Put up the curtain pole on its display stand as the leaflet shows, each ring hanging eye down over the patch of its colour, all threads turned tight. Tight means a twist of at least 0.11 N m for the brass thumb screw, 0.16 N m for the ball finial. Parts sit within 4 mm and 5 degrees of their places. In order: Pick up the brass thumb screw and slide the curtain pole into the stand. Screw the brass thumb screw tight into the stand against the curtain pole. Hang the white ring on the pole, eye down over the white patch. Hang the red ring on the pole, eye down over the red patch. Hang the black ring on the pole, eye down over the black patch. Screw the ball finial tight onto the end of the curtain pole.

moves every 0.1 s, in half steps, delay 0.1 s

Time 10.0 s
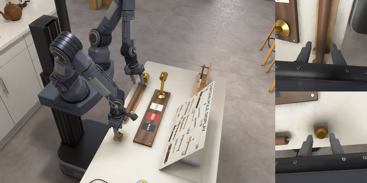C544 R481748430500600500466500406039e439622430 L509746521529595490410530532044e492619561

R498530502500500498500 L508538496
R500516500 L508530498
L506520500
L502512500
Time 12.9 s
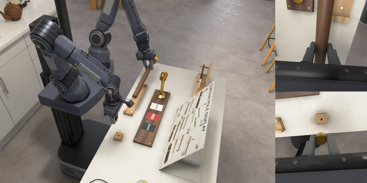C544 R477721434501600500467500405026e416612440 L529729549529595489410531532027e475613590

R528444545498494492500 L565458591
R543454556497492488500 L572464590
R557460565497490486500 L575468592
R560462571499488486500 L578470590
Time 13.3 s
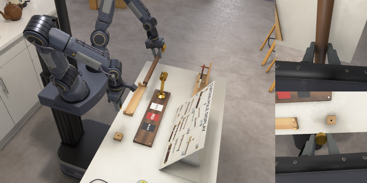C544 R487709447511599498474501403026e413611443 L546720571529595489410531532027e472614595

R562466573499488484500 L576474578
R562466571497488484500 L571480562
R560466571497488484500 L568484541
R562464571499488484500 L565488525
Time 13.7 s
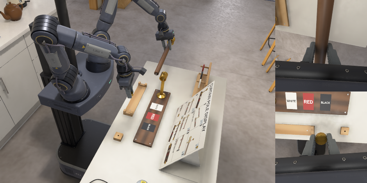C544 R499703461520598497482501402026e420611443 L560717582529595489410531532027e479618598

R563466569499490484500 L554492509
R559468567497490486500 L540494498
R547472556497490488500 L526494493
R538476546499492488500 L514496497
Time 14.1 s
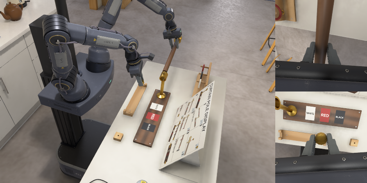C544 R512697475530595497489500401026e428612445 L570716583529595490410531532027e486621598

R525484529500494492500 L504496498
R515490519500496494500
R506494508
hold
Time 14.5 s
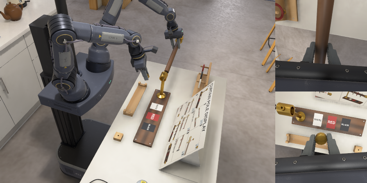C544 R517694479534594498492500400026e431612447 L571716583529595490410531532027e486621598

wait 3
R496498498 L496496498
R496498496 L496496496
hold
hold
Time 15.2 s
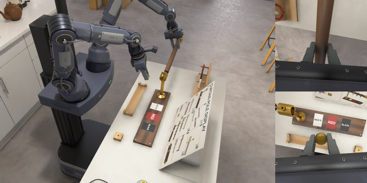C544 R516694479534594498492500400026e431612446 L571716582529595490410531532027e486621598

hold
L496498498498500500500
L492500494
L491500488498502500500
L489500481498502502500
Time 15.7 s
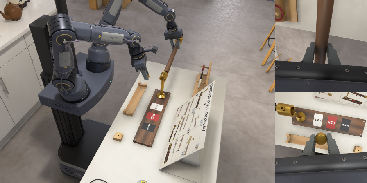C544 R516694479534594498492500400026e431612446 L570717581529595489411531532027e486621598

L487500475
L487498473498500500500
L486496467
L484496463
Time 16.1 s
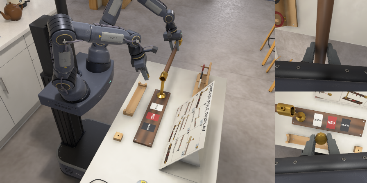C544 R516694479534594498492500400026e431612446 L568717576529595488411531532027e486620596

L481496449
L477496441
L474496429
L468496418
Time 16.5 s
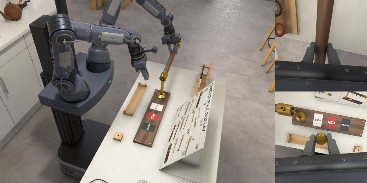C544 R516694479534594498492500400026e431612446 L563717561529595488411531532027e485618593

L466496412
L466498410
L467498408498502502500
L467496408
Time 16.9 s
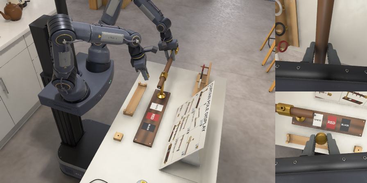C544 R516694479534594498492500400026e431612446 L557717544529595488411531532027e486617587

L466496410
L465498408
L466496412
L470496420
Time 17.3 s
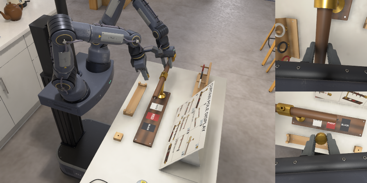C544 R516694479534594498492500400026e431612446 L550717526528595488411531532027e488617579

L475496439
L484496459
L491496480
L494496494500500500537
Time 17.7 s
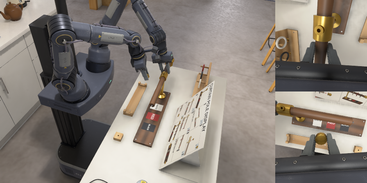C544 R516694479534594498492501400026e431612446 L547717516528595488411530533027e489617573

hold
hold
hold
hold
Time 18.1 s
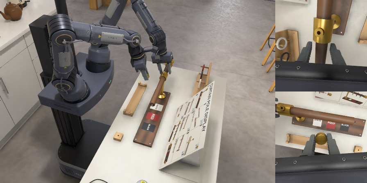C544 R516694479534594498492501400026e431612446 L547717516528595488411531533064e489617573

hold
hold
L498500500
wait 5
L498498502
hold
hold
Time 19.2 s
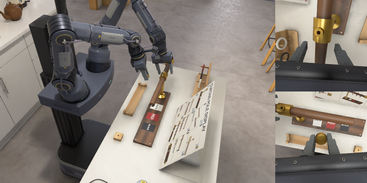C544 R516694479534594498492501400026e431612446 L547717516528595488411530533064e489617573

hold
L501500512498500498497
L507500526
L514500547500500500500
L519500563
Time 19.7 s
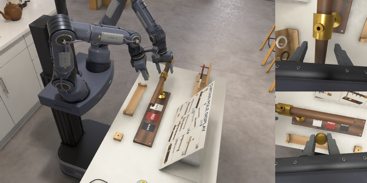C544 R516694479534594498492501400026e431612446 L548717520529595487411531532061e488617576

L524500573
L524500577
L524498575
L523498569
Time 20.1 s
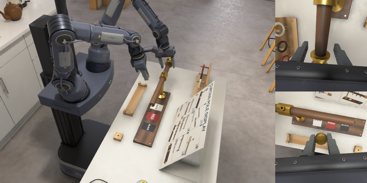C544 R516694479534594498492501400026e431612446 L553717535528595488411531533061e487617584

L517498553
L508500532
L503500516
hold
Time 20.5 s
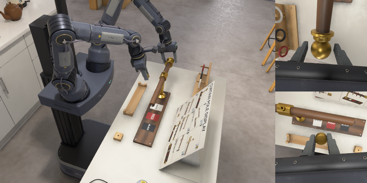C544 R516694479534594498492501400026e431612446 L557718545528595488411531533061e486617587

hold
L496498500500500500497
hold
hold
hold
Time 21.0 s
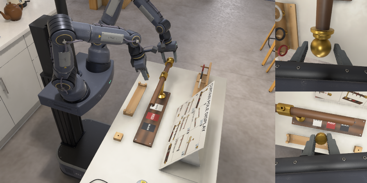C544 R516694479534594498492500400026e431612446 L557718545528595488411531533058e486617587

L498498500500500500497
hold
L498498500500500500497
hold
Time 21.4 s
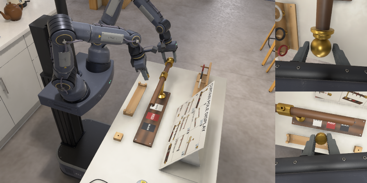C544 R516694479534594498492501400026e431612446 L557717545528595488411531533052e486617587

L498498500500500500497
hold
L498500500500500498497
hold
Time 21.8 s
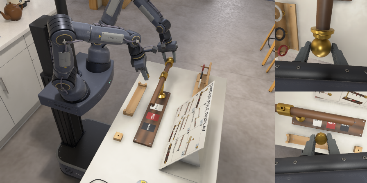C544 R516694479534594498492501400026e431612446 L557718545529595488411531533046e486617587

L498498500500500500497
hold
L498498498
L495498490
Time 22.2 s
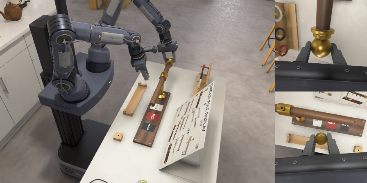C544 R516694479534594498492500400026e431612446 L557718545528595488411531533046e486617587

L491498480500498500497
L484498461
L479498445
L477498435
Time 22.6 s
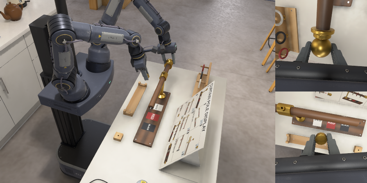C544 R516694479534594498492500400026e431612446 L554717538529595488411531532046e487617584

L475496435
L477496441
L481498449
L486500461
